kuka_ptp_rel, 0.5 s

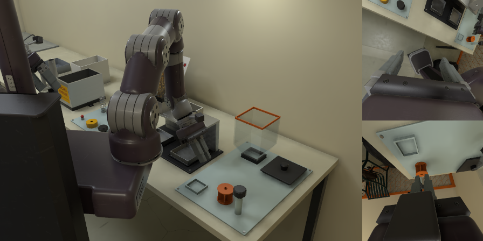R joints 9 46 20 106 -52 42 -11, 317 -347 115, -38 -47 -80, 79 -61 -1, 12. L joints 19 9 -1 132 38 45 105, 368 190 338, 18 -40 -90, -49 -83 27, 94. Torso joints 777. Base. Camera -637 -394 792, 87 11 -49, 12 -99 -2

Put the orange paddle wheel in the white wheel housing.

R: PTP_REL {A1 0.89, A2 10.15, A3 3.71, A4 -7.28, A5 -7.11, A6 4.12, A7 8.68}
L: PTP_REL {A1 0.07, A2 -0.07, A3 0.01, A4 0.08, A5 0.02, A6 0.01, A7 -0.09}
